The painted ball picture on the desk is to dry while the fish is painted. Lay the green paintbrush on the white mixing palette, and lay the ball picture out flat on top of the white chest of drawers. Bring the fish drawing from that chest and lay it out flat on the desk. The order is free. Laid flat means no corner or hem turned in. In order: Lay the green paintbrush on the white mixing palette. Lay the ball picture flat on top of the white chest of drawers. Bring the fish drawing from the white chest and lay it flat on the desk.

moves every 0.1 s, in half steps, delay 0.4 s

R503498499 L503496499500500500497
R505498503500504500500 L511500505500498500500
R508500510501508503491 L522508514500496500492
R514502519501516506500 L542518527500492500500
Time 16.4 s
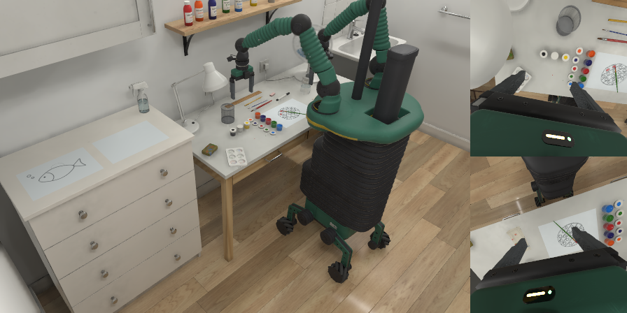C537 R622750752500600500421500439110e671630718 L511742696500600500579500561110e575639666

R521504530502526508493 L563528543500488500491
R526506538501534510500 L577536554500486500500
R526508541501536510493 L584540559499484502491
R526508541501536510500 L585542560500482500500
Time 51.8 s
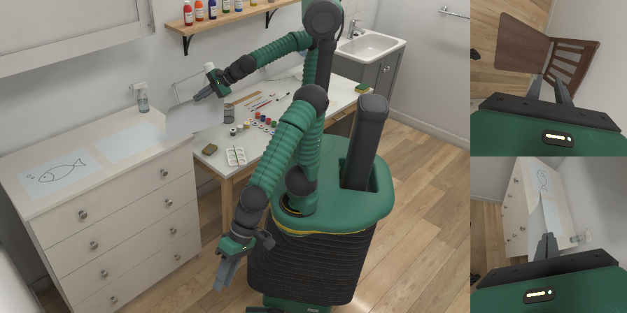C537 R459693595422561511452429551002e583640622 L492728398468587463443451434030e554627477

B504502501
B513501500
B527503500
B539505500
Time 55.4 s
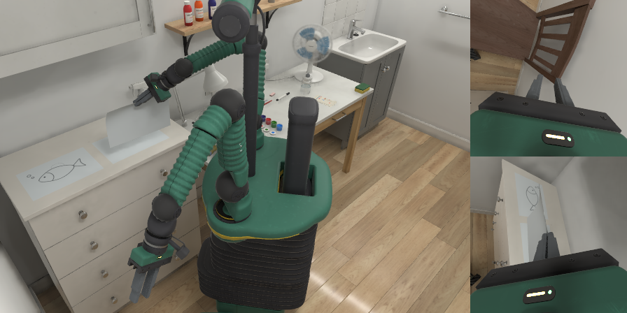C537 R401693588421561509451429550002e523640617 L438728391468587462444450433030e498627471

L435502587500526512500
L434502588500526512500
L435502589499526513500
L434502591500526514500
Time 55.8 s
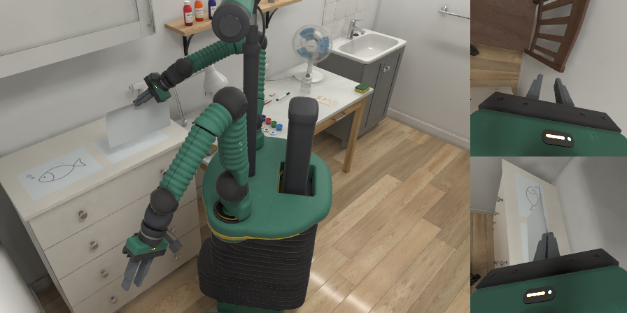C537 R401693588421561509451429550002e523640617 L429729403460585465440447440030e500627474

L437502588501526513500
L445500574501522510500
L454498561499518509500
L460496555499518509500
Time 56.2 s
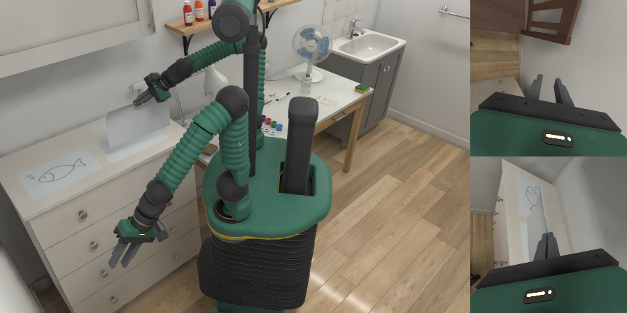C537 R400693588421561509451429550002e523640617 L415730421447580473435441453030e501627475

L464496553501518510500
Re500500500 L465498551501516510500e483502501
L465500551500514507500e464492508
L456500557499518509500
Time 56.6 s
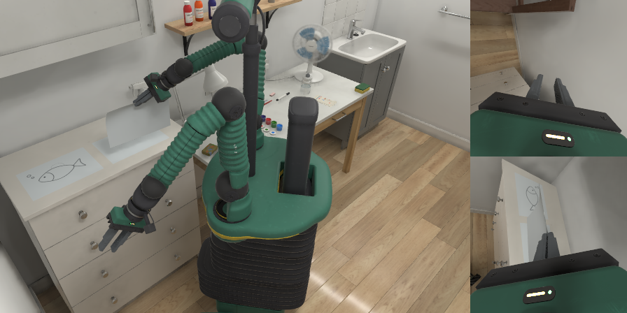C537 R400693588421561509451429550002e523640617 L404731434439577480432437462030e499627473

L445506571498522511500
L437502583499524513500
L437502588499526513500
L438500589499526513500
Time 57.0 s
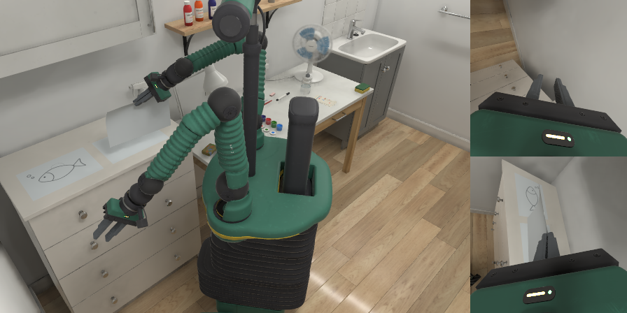C537 R401692588421561509451429550002e523640616 L396731447433573489432433470030e496627473

L437500590499526513500
L437502590499526513500
L437502590500528514500
L437502590501528513500
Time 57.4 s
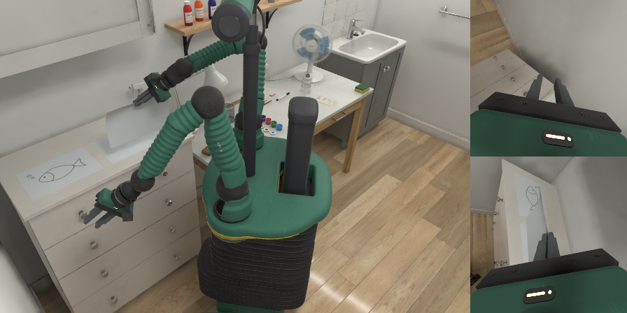C537 R400693588421561509451429550002e523640616 L382733464426567500434427484030e485629478

L439502591500526512500
L439502591500526512500
L440502590500526514500
L438504589500526514500
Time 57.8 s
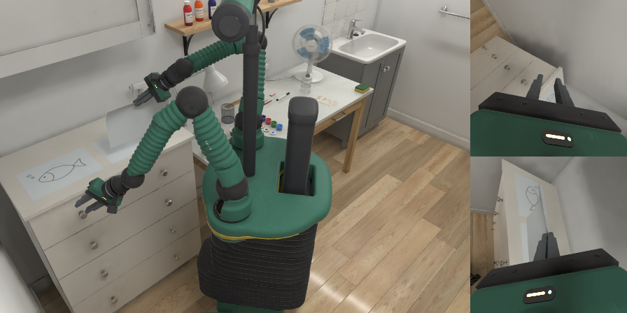C537 R400693588421561509451429550002e524640616 L368734483422560514439421497030e473632485

L438502589500526512500
L440502590500528512500
L441502588500526512500
L442504586500526512500e446548506
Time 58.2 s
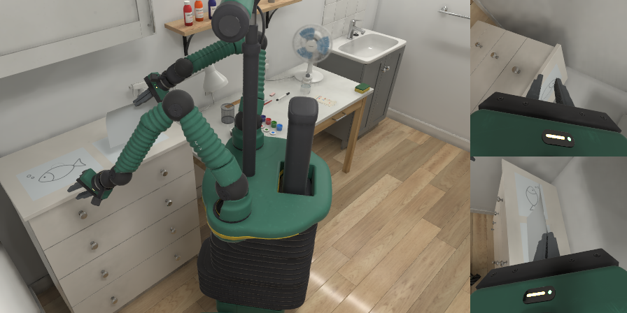C537 R401693588421561509451429550002e524640617 L354735502421554528446416508030e462639492

L444502583500526512500e450550501
L451500573500522512500e455550504
L465500554501516510500e467540507
L479498532501510506500
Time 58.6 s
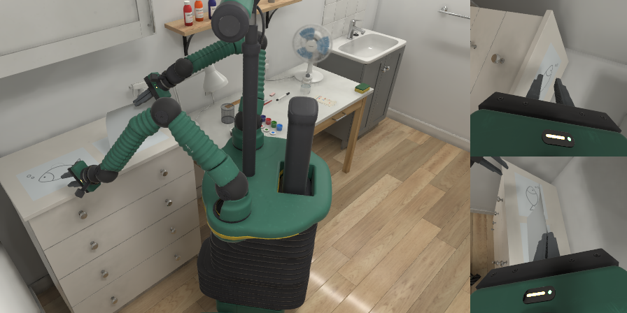C537 R400693588421561509451429550002e524640617 L341736522423548543456412519030e451648497

L491496513501506503500
hold
hold
hold
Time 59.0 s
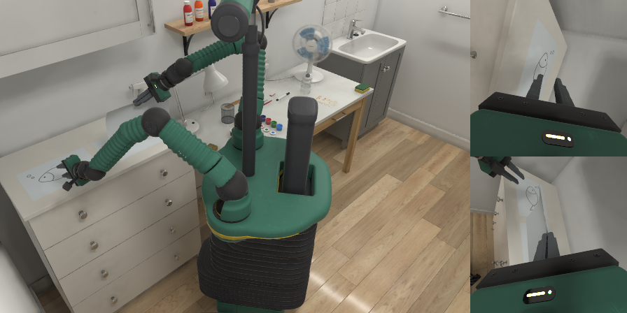C537 R400693588421561509451429550002e524640617 L331737536427543553465410525030e442657498

hold
hold
L500498496
hold
hold
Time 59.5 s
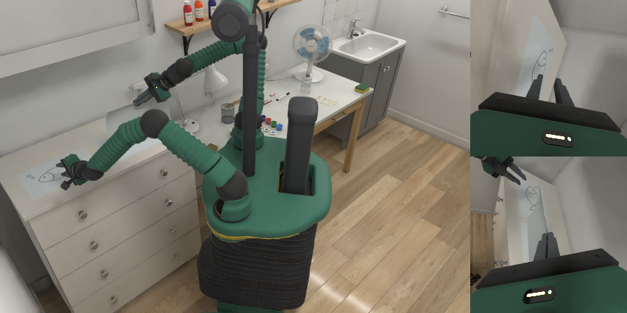C537 R401693588421561509451429550002e524640617 L330737537428542555466409526030e441659498

L500498500
L495504508
L490514520
L484526532
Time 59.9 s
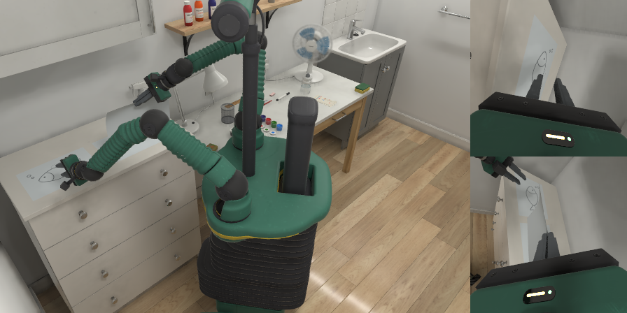C537 R400693588421561509451429550002e524640617 L330737537428542555466409526030e441659498

L477532543
L477534540502502501500
L482532531
L490530515
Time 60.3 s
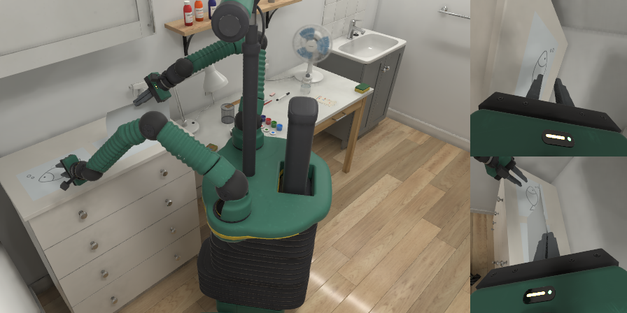C537 R401693588421561509451429550002e524640617 L328739540428542555466409526030e439661499

L497528505
L501520498
L505514496
L509506489
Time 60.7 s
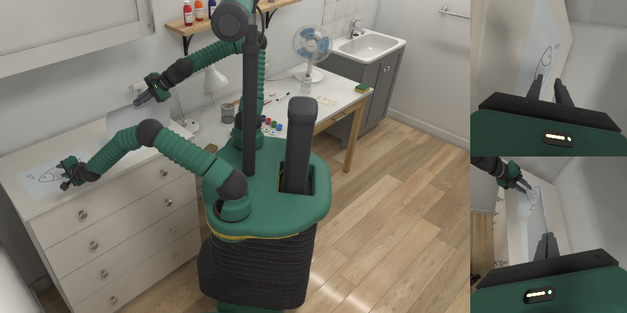C537 R400693588421561509451429550002e524640617 L324746547428542556467409526030e435670502

L519504479
L530504465
L539504454
L544504450
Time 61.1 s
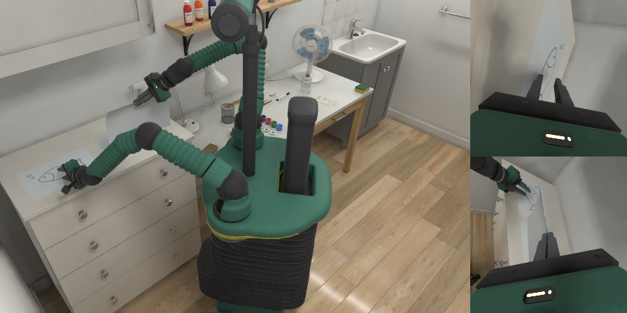C537 R401693588421561509451429550002e524640617 L323751548428541556467409525029e433674503

L545504448
L545504448
L542504449
L533504459
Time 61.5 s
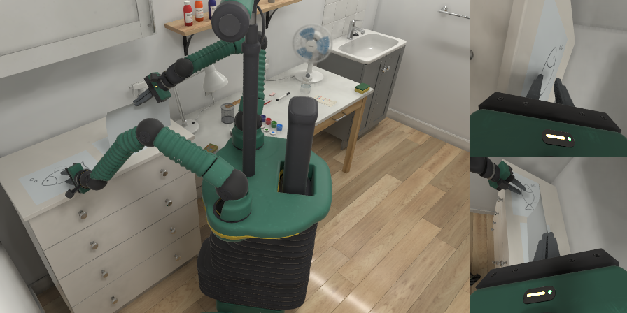C537 R401693588421561509451429550002e524640617 L330751541428541556468409525029e435670502

L526502471
L515494484
L509484489
L516476482
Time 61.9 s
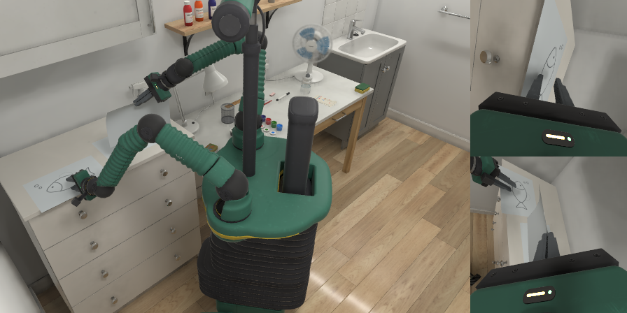C537 R401693588421561509451429550002e524640617 L338751532428541556468409525029e438664499

L531478470
L543484459
L549494450
L545506455502500504500
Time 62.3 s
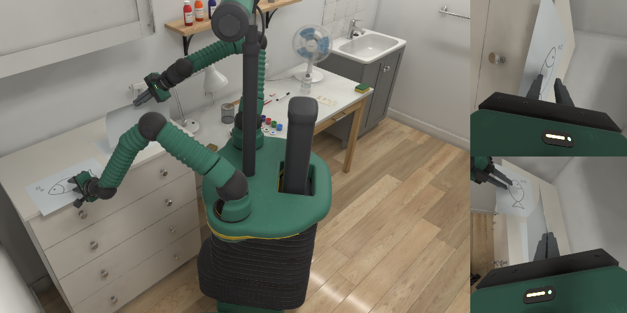C537 R400693588421561509451429550002e524640617 L341749529428542556467409525030e439661497

L536518466506502509500
L524530477509502515500
L515538488510502521500
L510534492509500520500
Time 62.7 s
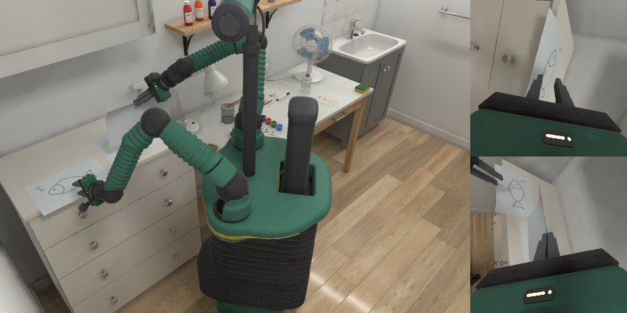C537 R401693588421561509451429550002e524640617 L350747520428541555467409525030e442655494

L507524493506500516500
L506510494e483530504
L504500498502500504500
hold
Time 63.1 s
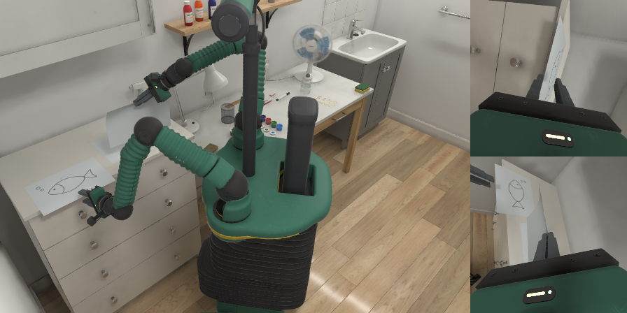C537 R400693588421561509451429550002e524640617 L354754516424529558478404520030e437662492

hold
hold
hold
hold
